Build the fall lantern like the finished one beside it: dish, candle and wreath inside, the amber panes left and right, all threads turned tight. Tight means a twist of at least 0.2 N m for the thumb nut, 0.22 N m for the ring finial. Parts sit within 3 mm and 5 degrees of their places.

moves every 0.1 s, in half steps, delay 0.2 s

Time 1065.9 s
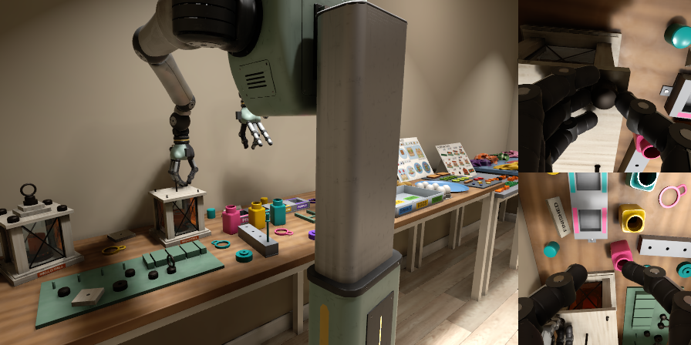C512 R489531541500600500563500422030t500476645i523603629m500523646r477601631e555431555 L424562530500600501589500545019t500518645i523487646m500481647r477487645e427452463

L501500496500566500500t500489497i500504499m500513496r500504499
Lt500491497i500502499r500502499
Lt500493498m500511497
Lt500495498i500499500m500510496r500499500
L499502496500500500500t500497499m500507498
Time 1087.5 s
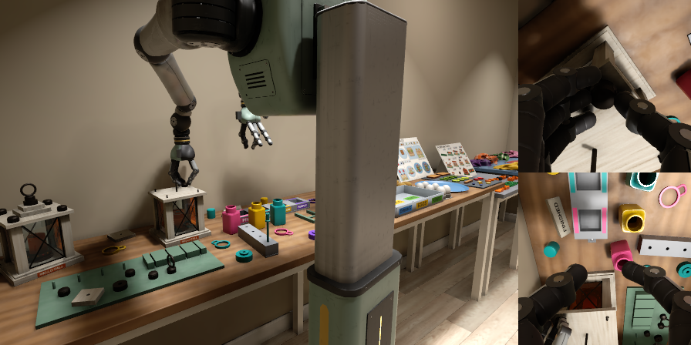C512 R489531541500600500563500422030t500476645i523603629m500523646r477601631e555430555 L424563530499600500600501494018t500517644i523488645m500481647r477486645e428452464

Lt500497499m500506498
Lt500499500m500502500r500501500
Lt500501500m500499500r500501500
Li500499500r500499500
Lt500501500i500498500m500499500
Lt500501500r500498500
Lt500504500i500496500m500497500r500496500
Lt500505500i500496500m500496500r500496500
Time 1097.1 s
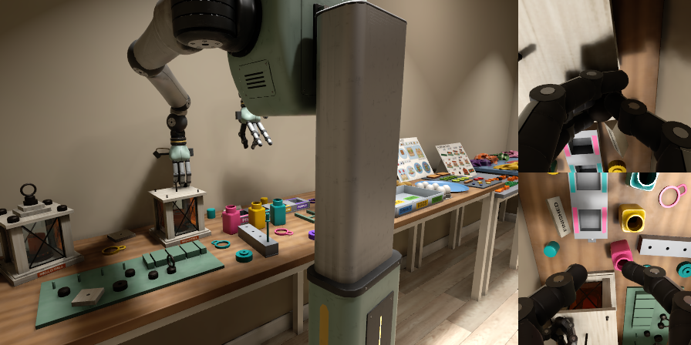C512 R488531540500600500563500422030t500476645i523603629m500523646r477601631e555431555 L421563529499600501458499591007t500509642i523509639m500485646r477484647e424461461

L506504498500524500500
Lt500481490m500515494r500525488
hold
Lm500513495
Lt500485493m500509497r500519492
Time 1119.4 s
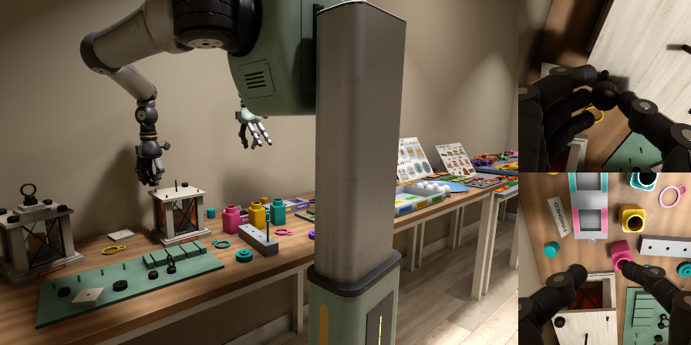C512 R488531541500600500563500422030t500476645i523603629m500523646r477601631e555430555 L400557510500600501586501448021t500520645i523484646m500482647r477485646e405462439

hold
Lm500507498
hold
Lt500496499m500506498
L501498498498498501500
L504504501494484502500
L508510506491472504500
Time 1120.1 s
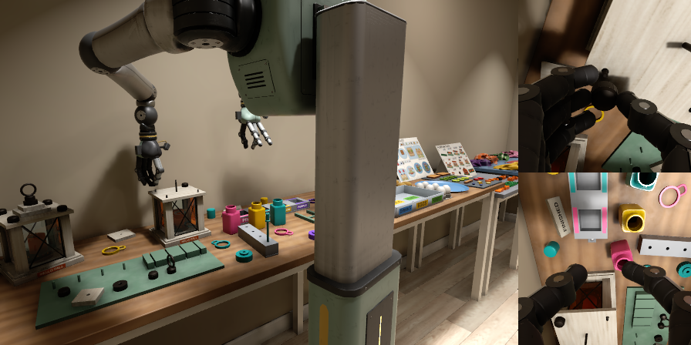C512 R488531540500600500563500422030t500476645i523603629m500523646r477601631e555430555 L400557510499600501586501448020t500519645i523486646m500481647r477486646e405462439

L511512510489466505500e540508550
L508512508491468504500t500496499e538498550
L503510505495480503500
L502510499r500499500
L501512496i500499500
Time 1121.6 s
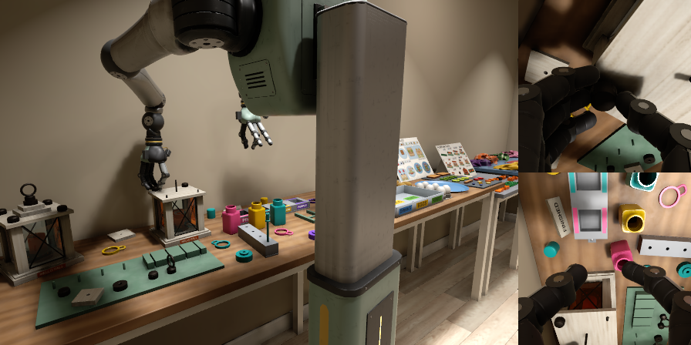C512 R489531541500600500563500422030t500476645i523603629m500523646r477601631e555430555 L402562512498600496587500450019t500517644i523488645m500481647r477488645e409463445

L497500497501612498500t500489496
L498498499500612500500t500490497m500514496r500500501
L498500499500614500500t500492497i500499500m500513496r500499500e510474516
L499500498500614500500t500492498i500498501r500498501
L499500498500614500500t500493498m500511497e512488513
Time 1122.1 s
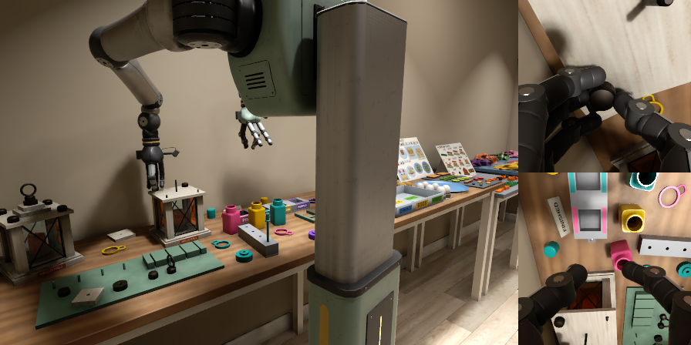C512 R489531541500600500563500422030t500476645i523603629m500523646r477601631e555431555 L401562512499600501500501400019t500517644i523492644m500480647r477491644e409455445

L499500498500614500500t500494498i500498501r500498501e506500509
L499500498500614500500t500494498i500498501e506504507
L500500500500614500500t500495499m500510497r500498501e504506507
L502500499500614500500t500496499e504504507
L501500498500614500500i500498500e503506505
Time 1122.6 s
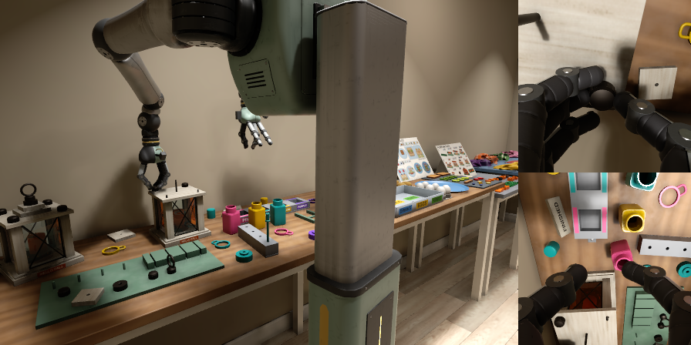C512 R488531540500600500563500422030t500476645i523603629m500523646r477601631e555431555 L401562512499600501413500451019t500517644i523489645m500480648r477489645e410453446

L501500498500616500500t500497499m500509497r500499500e503510503
L501502498499614498500r500499500e504506507
L501500498500614500500e508506506
Re496500499 L502500499500614500500t500495498m500511497e506508507
L503500497500616500500t500493498i500501500r500501500e508510506
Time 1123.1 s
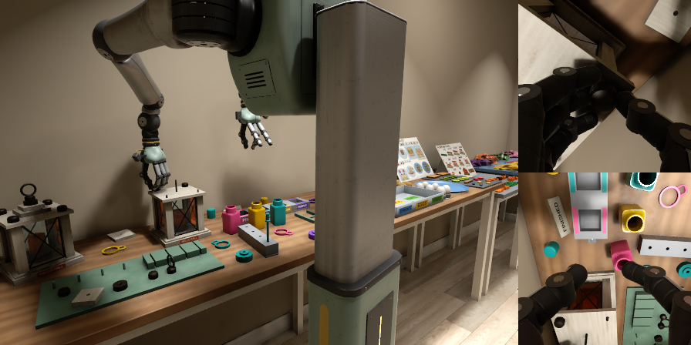C512 R488531540500600500563500422030t500476645i523603629m500523646r477601631e555431555 L401562512500600501414499552020t500518645i523487645m500480647r477488646e410453446

L503500497500614500500t500492497m500512496r500501499e508502508
L503502497500614500500i500502500e506504507
L503500497500614500500e501508504
L503500495500616500500t500493498e503504503
L503500495500614500500t500493498m500513496e505504505
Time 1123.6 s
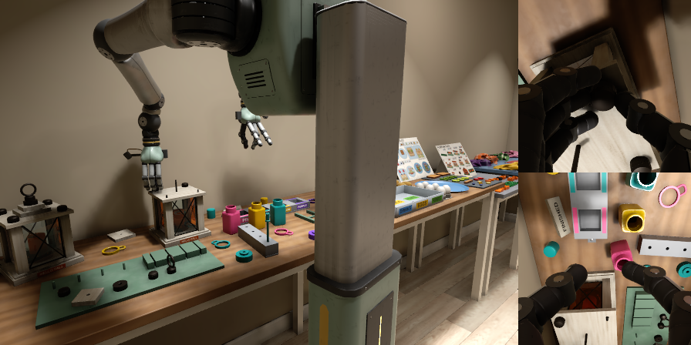C512 R488531540501600500563500422030t500476645i523602629m500523646r477601631e555430555 L401562513499600501492499600019t500518645i523488645m500481647r477489645e410453447

L503500495498614501500e506510507
L501500496500614500500
L501500496500614500500m500512496
L501500496500606500500
L501500496500568500500
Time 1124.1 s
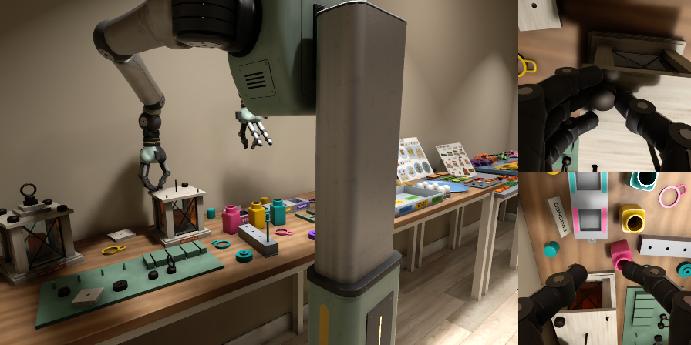C512 R488531540500600500563500422030t500476645i523602629m500523646r477601631e555430555 L401562512499600501589500547019t500518645i523489645m500481647r477489645e411451447

L501500496500524500500
hold
hold
L499500496500502500500t500497499m500506498
L499500496500506500500t500499500m500501500
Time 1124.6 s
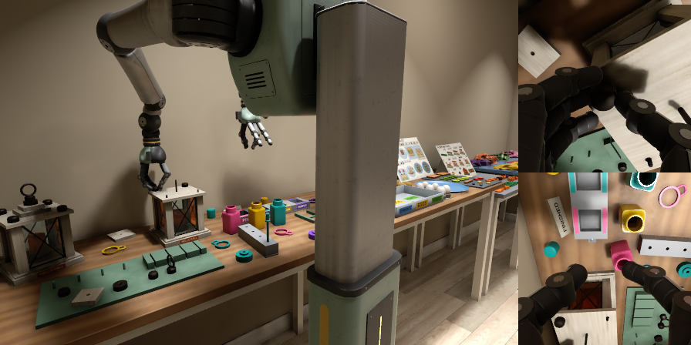C512 R488531541500600500563500422030t500476645i523602629m500523646r477601631e555430555 L401562512499600501600501507019t500518645i523489645m500481647r477489645e412449448

L499500496500508500500t500501500i500499500m500499500r500499500
L499500496500498500500m500499500
L499498496500454500500t500501500i500498500m500499500r500498500
L499498496500408500500t500501500i500498500m500499500r500498500
L499498496500384500500t500505499i500494500m500495499r500494500
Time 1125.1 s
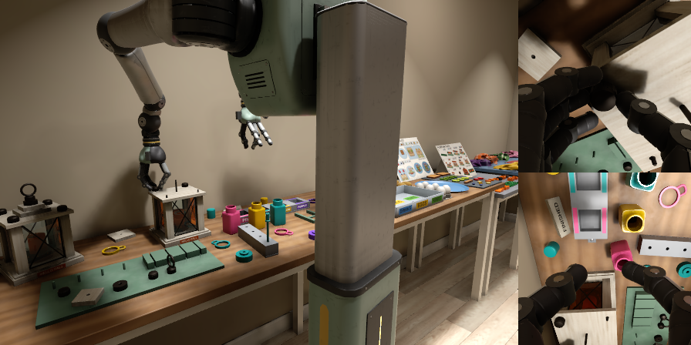C512 R489531541500600500563500422030t500476645i523602629m500523646r477601631e555430555 L401562512500600501600500508022t500519645i523488645m500479648r477488645e411450448

L501498496500378500500t500507500i500491501m500496499r500492501
L501498498500382500500i500491501m500498499r500492501
L501498498500380500500t500503500m500501500r500494502
L501498498498382501500t500500501
L501498498498380501500t500499500
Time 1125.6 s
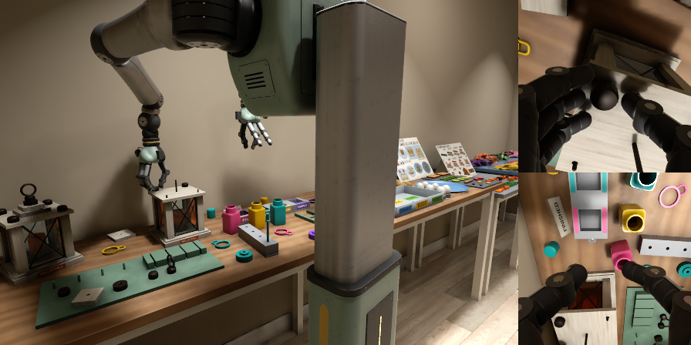C512 R488531540500600500563500422030t500476645i523602629m500523646r477601631e555430555 L401562512500600501542499591032t500525645i523480646m500476647r477480645e408458444

R501498498 L503498497500380500500
L501498496501380502500
L501498496501382502500
L501500498500382500500e506520500
L501500498500382500500e506508509
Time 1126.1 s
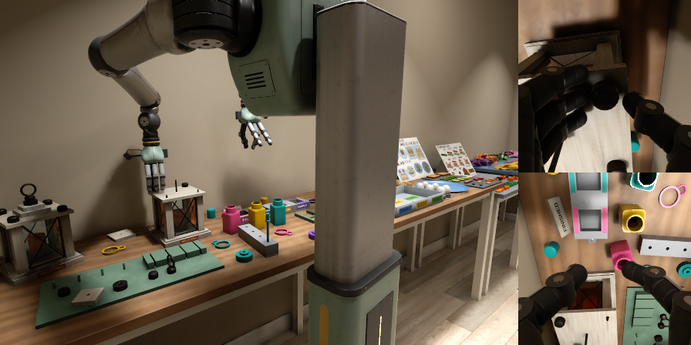C512 R488531541500600500563500422030t500476645i523602629m500523646r477601631e555430555 L401562512499600500437499578030t500525645i523478646m500477647r477477647e407466443

L501498498500386500500e505502505
L503496497500386500500e504502507
L501498498500386500500e506500507
L501498498501386502500
L501498498501388502500e505502505
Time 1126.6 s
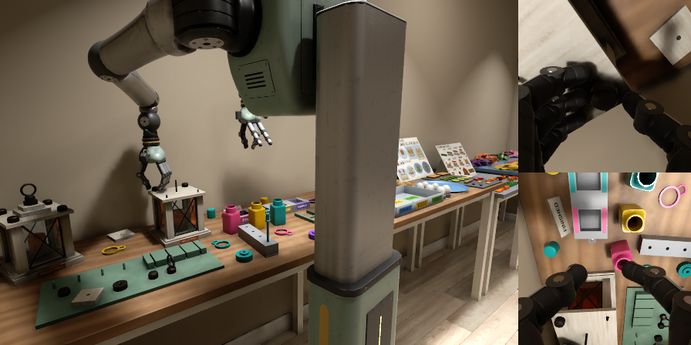C512 R488531541500600500563500422030t500476645i523602629m500523646r477601631e555430555 L401562512500600500402500481030t500525645i523478646m500477647r477477647e408467443

L501500496500386500500e505496505
L501498498500386500500
L501498498500388500500e506502507
L501498498500388500500e506496507
L501496498501388502500e505498503
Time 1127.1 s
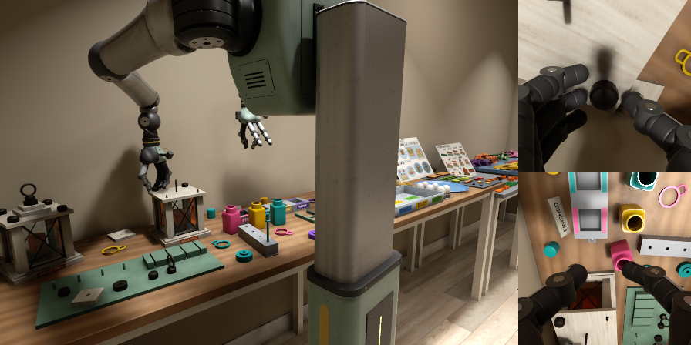C512 R488531540500600500563500422030t500476645i523602629m500523646r477601631e555430555 L401562512500600500469500405030t500525645i523478646m500477647r477477647e408467443

L503498495500386500500e503500505
L501500496500386500500
L501500498500384500500e506516500
L501500498500404500500
L501498496501448502500
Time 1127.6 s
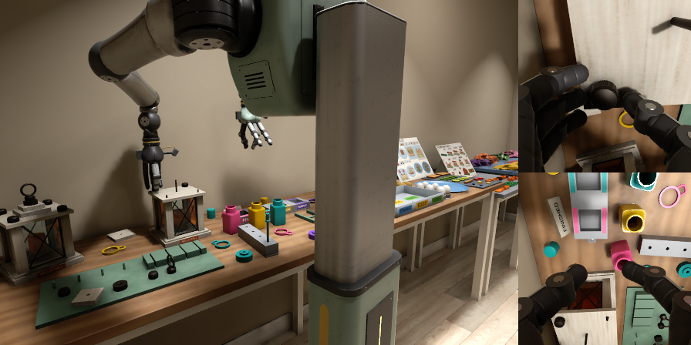C512 R488531540500600500563500422030t500476645i523602629m500523646r477601631e555430555 L401562512500600500567500426030t500525645i523478646m500477647r477477647e408468442

hold
L501498498
hold
Lt500497500i500502501m500504500r500503500
Lt500495500i500504501m500506500r500505500
Li500504500r500505500
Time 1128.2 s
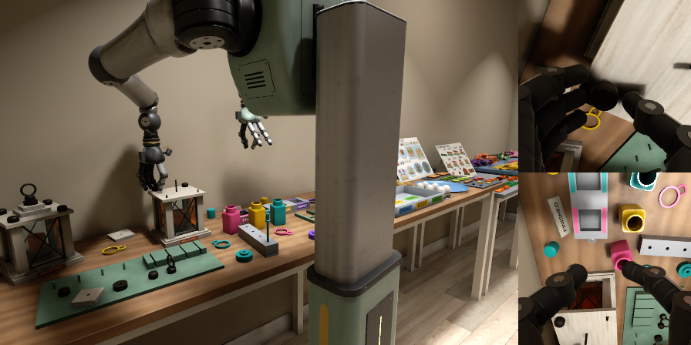C512 R488531540500600500563500422030t500476645i523602629m500523646r477601631e555430555 L401562512499600500588501452030t500525645i523478646m500477647r477477647e408469442

Lt500495500i500506500m500505500r500505500
Lt500495500m500501500r500504500
Lt500490496i500505498m500507497r500505498
Lt500480491i500509496m500513495r500509496
Lt500478489i500510495m500515494r500510495
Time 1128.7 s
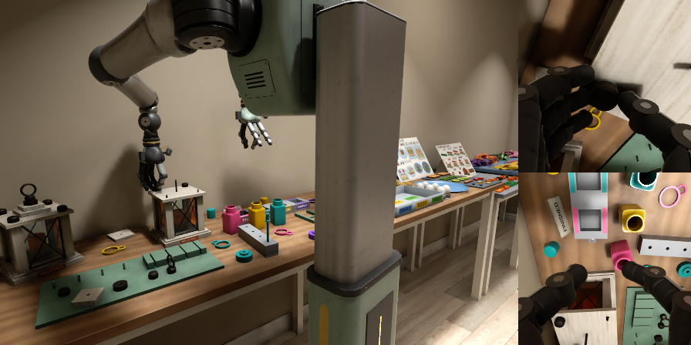C512 R488531540500600500563500422030t500476645i523602629m500523646r477601631e555430555 L401562512499600500588501452022t500520645i523484647m500481648r477484647e408469442

L499498498500520500500t500482492i500506498m500514495r500506498e505484511
L499500498502566499500i500504499m500516494r500504499
L498500499502604499500t500486494i500501500r500501500e503472510
L498500499500616500500t500487495m500517495
L498500499500618500500t500488496i500499501r500499501
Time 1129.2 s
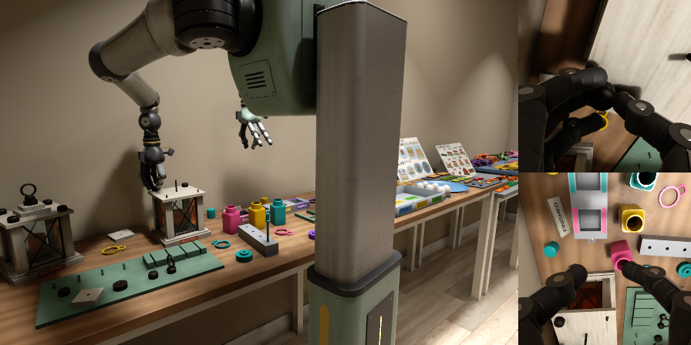C512 R489531540500600500563500422030t500476645i523602629m500523646r477601631e555430555 L402563512500600501569501427018t500515643i523493643m500480647r477493643e407465442

L498500501500616500500t500489496m500516495
L500500500500616500500t500490496i500498501m500515495r500498501
L500500500500616500500t500491497i500498501m500514496r500498501
L500500500502620499500t500492497i500498501m500513496r500498501
L502500499502618499500t500493498i500498501r500498501e512470513
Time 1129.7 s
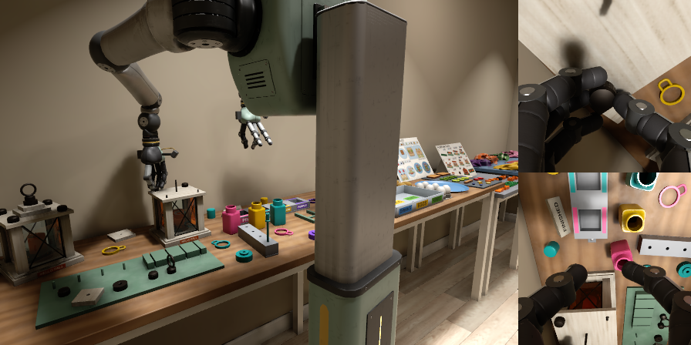C512 R488531540500600500563500422030t500476645i523602629m500523646r477601631e555430555 L401562512499600500469500405018t500516644i523492644m500480647r477492644e408459445

L502500499500618500500
L502500499500618500500t500494498i500498500m500512496r500498500
L501502498500616500500
L501502498500616500500t500494498e509492512
L501500498500614500500e503506505
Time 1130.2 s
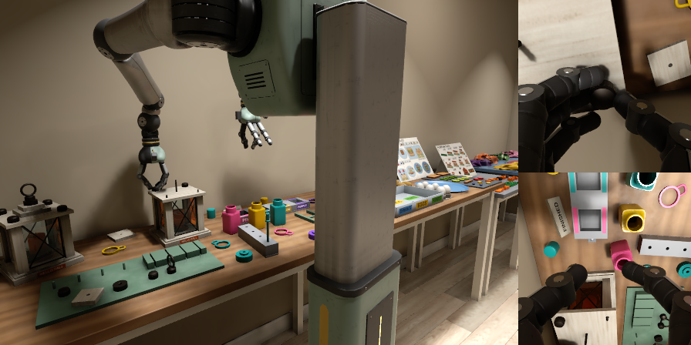C512 R488531540500600500563500422030t500476645i523602629m500523646r477601631e555430555 L401562512499600501401500484019t500517644i523490644m500480647r477490644e411451448

L501502498500612500500t500492497e503508505
L501502496500612500500i500501500m500513495r500501500e505510505
L501500496500612500500t500491497m500514495e508506508
L501500496500610500500e506504507
L501502496500612500500i500501500r500501500e506508507
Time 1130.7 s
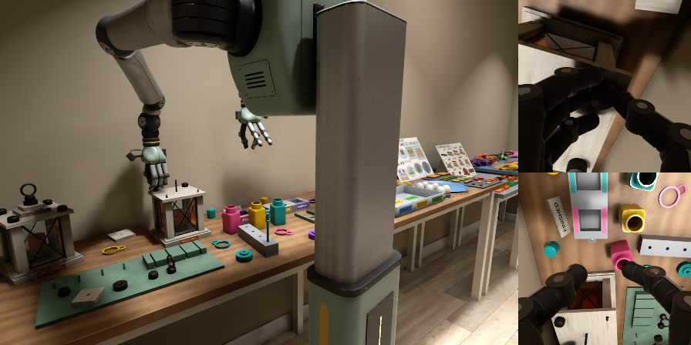C512 R489531540500600500563500422030t500476645i523602629m500523646r477601631e555431555 L401563513499600501437499578019t500516644i523489644m500480647r477490644e411451448

L501502496500614500500e503514503
L501502496500612500500t500493498e503506505
L499502496500612500500t500494498e503508505
L499502496500612500500i500499500m500513496r500499500e503506505
L499502496500612500500t500495499e503502505
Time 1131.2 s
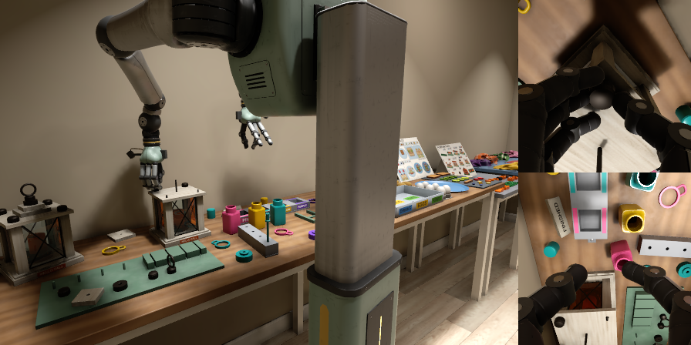C512 R489530540500600500563500422030t500476645i523602629m500523646r477601631e555430555 L401562513500600501536499593018t500516644i523490644m500480647r477491644e411451448

L499502496500616500500i500499501
L499502496500614500500
L499502496500582500500t500494498
L499502496500536500500r500500501
Lm500511497r500499501
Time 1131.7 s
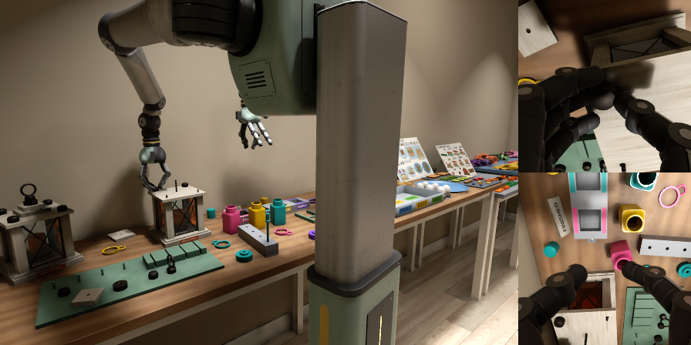C512 R489531540500600500563500422030t500476645i523602629m500523646r477601631e555430555 L401562512500600500598500518019t500517644i523489645m500481647r477490644e413447450

Lt500495499
Lt500496499i500499500m500510497
L499502498501500502500t500498500m500505499
L499502498501504502500t500500499i500499500m500499500e498516501
L498502499500506500500t500501500e498516501
L497502497500506500500i500499500r500499500e498516501
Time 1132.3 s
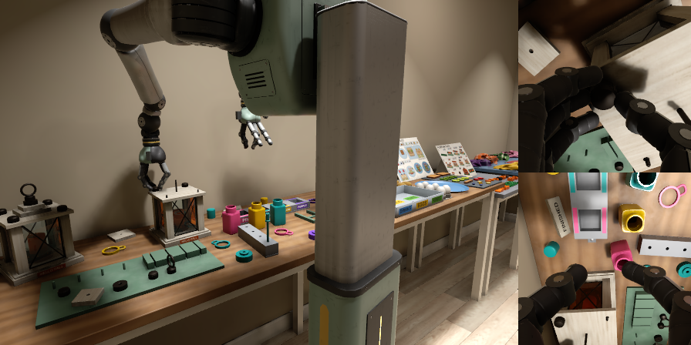C512 R489531540500600500563500422030t500476645i523602629m500523646r477601631e555430555 L401562512500600500600500509020t500518645i523489645m500480647r477489645e413447449

L499500496500470500500t500501500m500499500r500498500
L499500496501420502500t500502500i500497500m500498500r500497500e487536489
L499498496501388502500t500506500i500493500m500494499r500492500
L499498496500380500500t500507500i500491501m500496499r500491501
L499496496500380500500i500492501m500499499r500492501
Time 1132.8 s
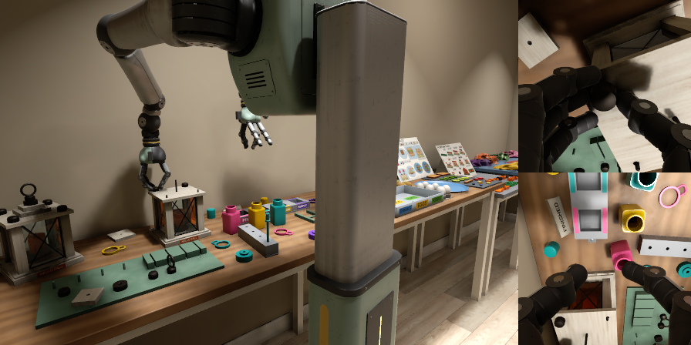C512 R489531541500600500563500422030t500476645i523602629m500523646r477601631e555430555 L401563512499600501591500541024t500520645i523487645m500478648r477487645e410453447

L501498496500384500500t500502500r500495501
L503498497500384500500i500497501m500502500
L503498497500382500500
L501498498500384500500r500499500
L499500498500384500500
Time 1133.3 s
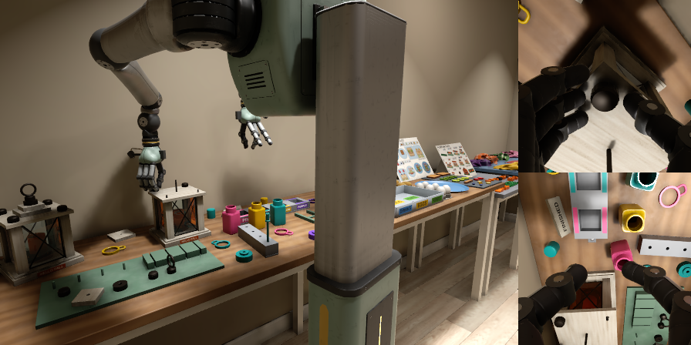C512 R488531540500600500563500422030t500476645i523602629m500523646r477601631e555430555 L401562512500600501503499600031t500525645i523478646m500476647r477478646e408461444

L501500498500384500500
L503498497500382500500e505514503
L501498498500382500500e506502507
L501498498500382500500e506502507
L501498498500382500500e505502505
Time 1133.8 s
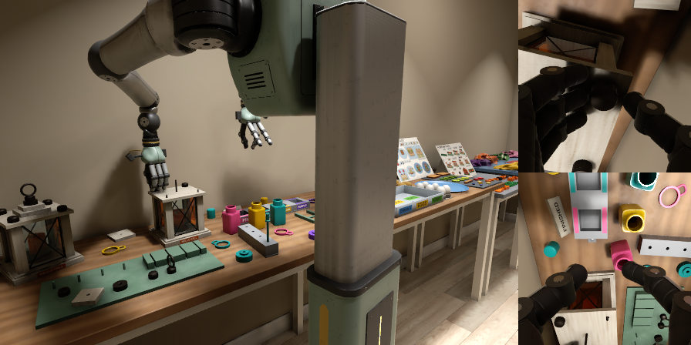C512 R488531540500600500563500422030t500476645i523602629m500523646r477601631e555430555 L401562512500600501413499550031t500525645i523477647m500477647r477478646e408466443

L501498498500382500500e505498511
L501498498500382500500
L503498495500384500500e503504505
L501500496500380500500e505494505
L501496498500382500500
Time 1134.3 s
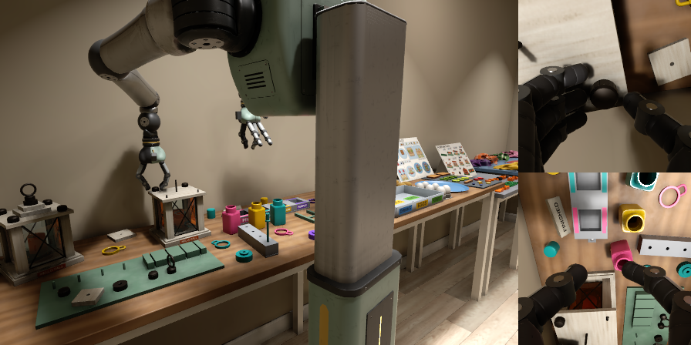C512 R488531541500600500563500422030t500476645i523602629m500523646r477601631e555430555 L401562513500600501416500446031t500525645i523477647m500477647r477478646e407467442

L501498498500382500500e506506507
L501500496500382500500e504500509
L501498498500382500500e505498505
L501498498500384500500e506502507
L501500498500384500500
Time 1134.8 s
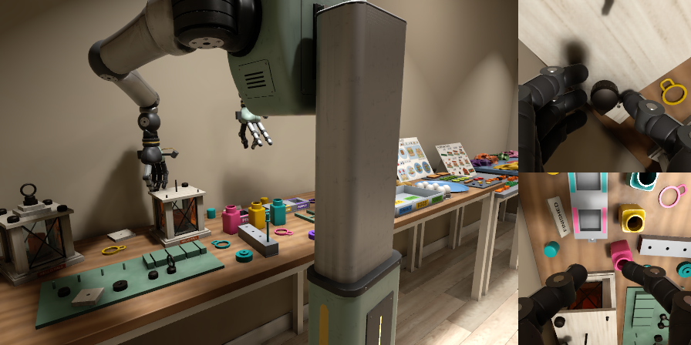C512 R488531540500600500563500422030t500476645i523602629m500523646r477601631e555430555 L401562512500600501511501401031t500525645i523477647m500477647r477478646e408466443

L501500498500386500500
L501500496500418500500e504514501
L501498496500464500500
hold
hold
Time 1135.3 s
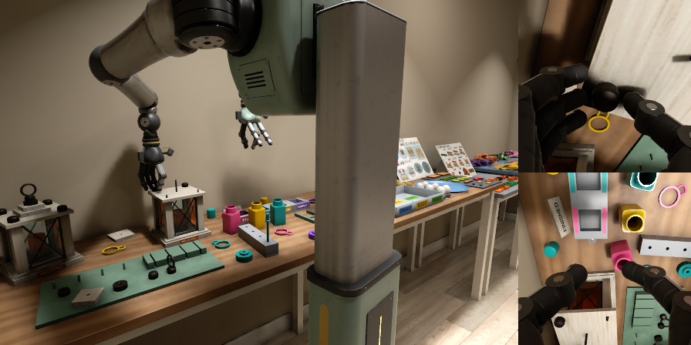C512 R488531540500600500563500422030t500476645i523602629m500523646r477601631e555430555 L401563512500600501585501447031t500525645i523477647m500477647r477478646e408469442

Li500501500m500501500
Lt500497500i500505500m500504500r500503500
Lt500496500i500506500m500505500r500504500
Lt500496500i500506500m500505500r500504500
Lt500496500i500504500m500505500r500504500
Lt500496500r500504500
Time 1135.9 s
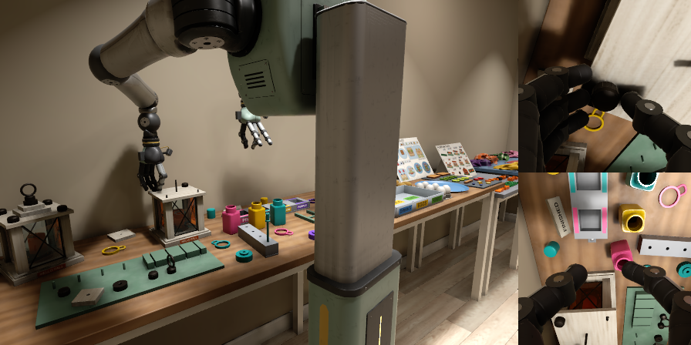C512 R488531540500600500563500422030t500476645i523602629m500523646r477601631e555430555 L401563512500600501585500448024t500522645i523482647m500481647r477481646e408469442

Lt500499500m500501500r500501500
Lt500487495i500507497m500508497r500505498
Lt500477489i500513495m500514495r500510496
L503500497500534500500t500475488i500513495m500515494r500511496e506482507
L501500496501582502500t500478490m500516494r500509497
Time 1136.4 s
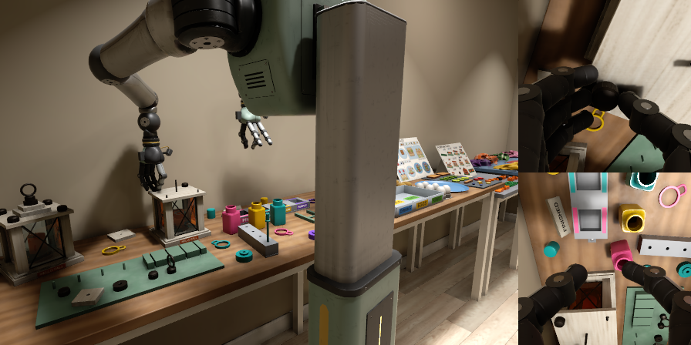C512 R488531540500600500563500422030t500476645i523602629m500523646r477601631e555430555 L401563512500600501585500448019t500518644i523490645m500482647r477487645e408469442

L499498498501608502500t500482492m500519493r500504499e505470513
L498500499500616500500t500485494i500501500r500501500
L498500501502618499500t500488496i500499501m500516495r500498501
L498498501502618499500t500491497i500497502m500515496r500497502
L498500501500618500500t500492497i500497502m500514496r500497502
